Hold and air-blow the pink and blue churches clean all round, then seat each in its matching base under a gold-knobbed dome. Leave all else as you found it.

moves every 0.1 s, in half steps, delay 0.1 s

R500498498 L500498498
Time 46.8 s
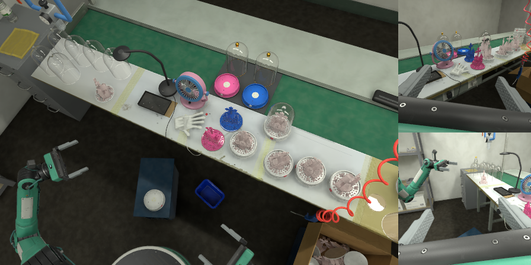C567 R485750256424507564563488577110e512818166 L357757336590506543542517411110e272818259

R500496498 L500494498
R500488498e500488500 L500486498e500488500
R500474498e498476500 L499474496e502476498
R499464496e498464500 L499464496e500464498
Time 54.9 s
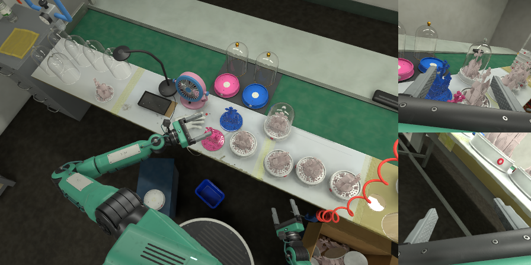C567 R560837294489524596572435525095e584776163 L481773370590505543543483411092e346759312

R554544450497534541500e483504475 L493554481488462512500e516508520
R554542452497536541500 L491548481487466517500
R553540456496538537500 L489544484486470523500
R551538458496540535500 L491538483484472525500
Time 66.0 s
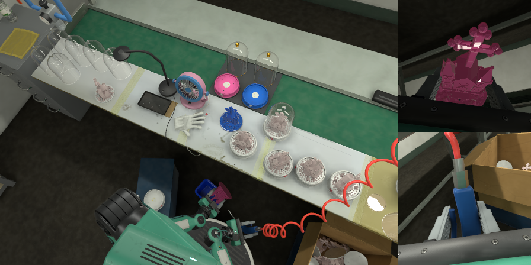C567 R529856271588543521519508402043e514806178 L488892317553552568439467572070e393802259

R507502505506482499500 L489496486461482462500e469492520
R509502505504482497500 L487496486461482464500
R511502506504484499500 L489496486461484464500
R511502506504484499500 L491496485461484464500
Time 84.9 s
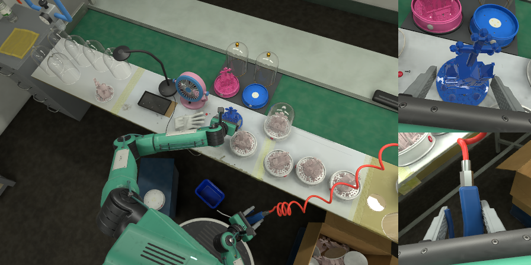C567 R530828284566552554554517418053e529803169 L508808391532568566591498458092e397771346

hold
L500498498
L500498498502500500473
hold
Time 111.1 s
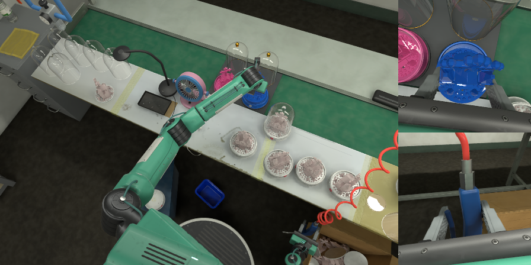C567 R596866276553537577585483450053e570787163 L540797421517594531589499454071e451757356

R517502538 L498512502502500500500
R514502532 L501508504
R515500528 L503504508502500500500
R510502523 L504502509504500497500
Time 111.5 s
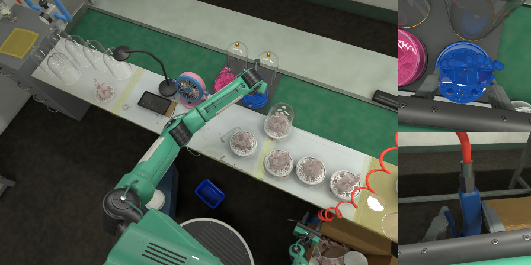C567 R601868285552537577585483451053e570790171 L541801422518594531589499453071e452757355

R507502517502498500500 L503504504511500494500
R504506511506498497500 L497508496517500493500
R501508504507500495500 L494510491519500491500
R500508498508502497500 L492510491517500491500
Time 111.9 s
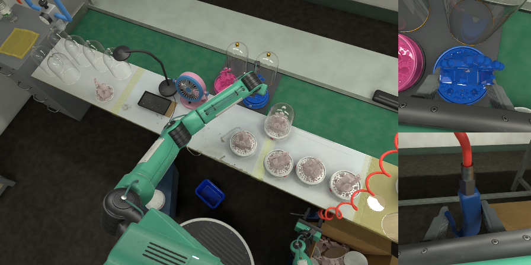C567 R603869290552535578586483451053e570791175 L541803423521590538589499454071e450760354

R500504498506500497500 L495506493511500494500
hold
L500498498
hold
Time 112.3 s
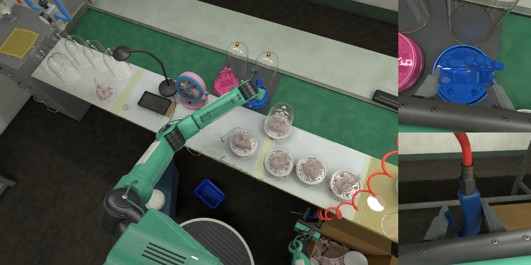C567 R603870290553530580585483450053e569792177 L541805422525586545589499454071e444764353

hold
hold
R500498498500500500535 L498498498500500500521
hold
hold
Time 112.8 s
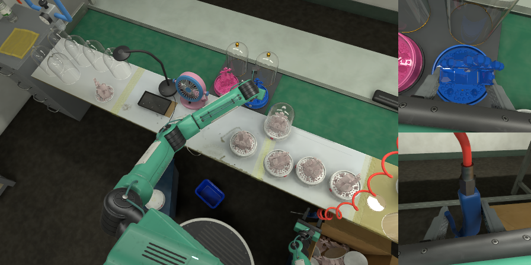C567 R603870290552530580585483450061e569792177 L541805422525586545589499454072e445764353

hold
R495496495 L498490498
R489492486 L495474493
R483488473 L494450487
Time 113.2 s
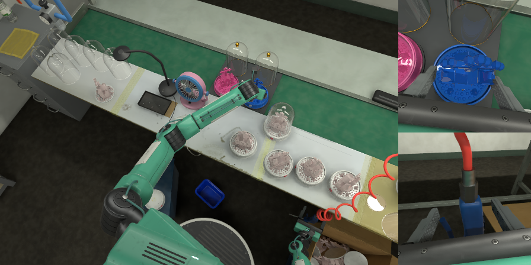C567 R603870289552530580585483450088e569792176 L541804422524586545589499454092e444764353

R477484463 L491432483
R469482453 L494420489502500500500
R464478445 L500414498506500497500e502482512
R461476440 L506416509511500494500
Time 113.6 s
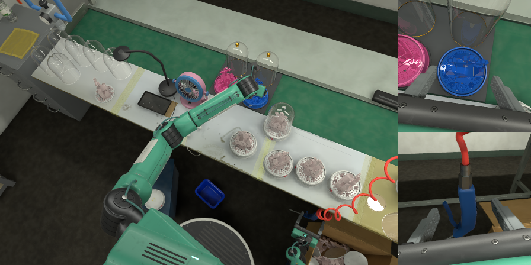C567 R598867282552531579585483450088e569790168 L539791420525585546589499454092e442762356

R461476438 L512426520517500491500
R464476444 L516438532519500491460
R467480453 L519450539521500490460
R475484462 L520462545520500488464
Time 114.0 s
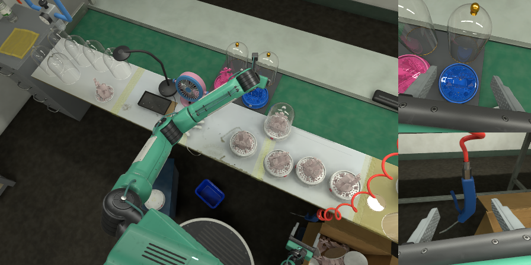C567 R589862268552531579585483450088e568785155 L542775424530578555589499454082e443757358

R481488471 L523468547522500488500
R487492482 L523474547523502490500
L520482545521502490500
R498498498 L518484544519500491500
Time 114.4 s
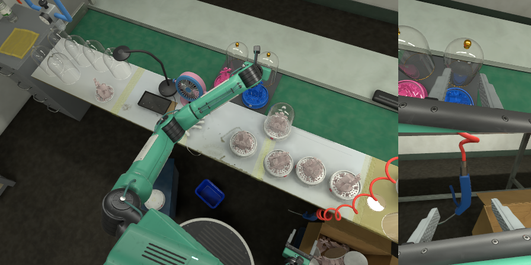C567 R585860262552531579585483450088e567782149 L547768435536566566588499453046e445755359

L517488540517500491500
L511492527511500494500
hold
L498496500
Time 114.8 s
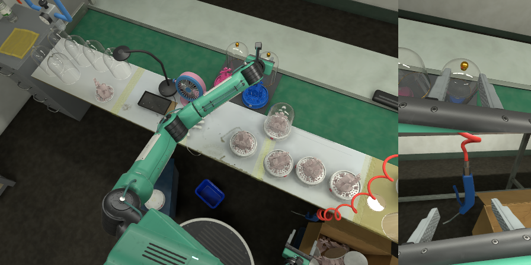C567 R585860262552530580585483450088e567782149 L551766443540555573588499453046e448753359

hold
hold
hold
L504506509
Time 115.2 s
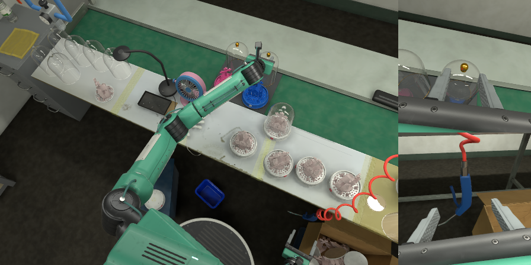C567 R585860262552530580585483450088e567782149 L551766443540555573588499453046e449753359

L509514519502500498500
L512518524
L513520528
L513518528
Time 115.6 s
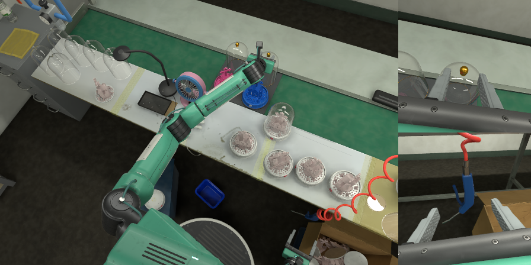C567 R585860262552530579585483450088e567782149 L554769447540554574588498453046e452752358

L510516525
L507512517
L504508511
L501502506
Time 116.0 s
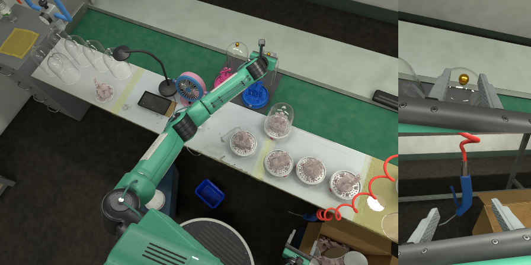C567 R585860262552530579585483450088e567782149 L557773453540554574588498453046e458748358

hold
hold
L498498498500500500466
hold
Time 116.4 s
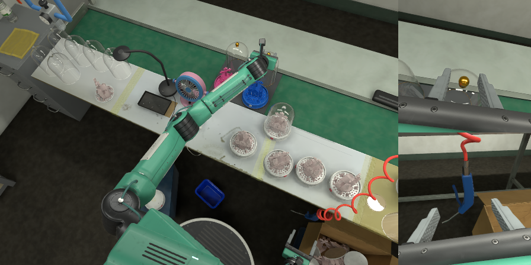C567 R585860262552530580585483450088e567782149 L557774454540554574588499453046e460747358

hold
hold
hold
L498496498500500500495
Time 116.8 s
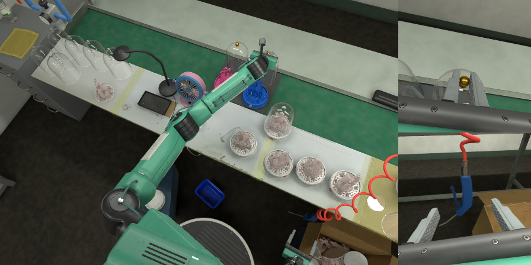C567 R585860262552530580585483450088e567782149 L557774454540554574588499453016e460747358

hold
hold
L498494498
L498482498
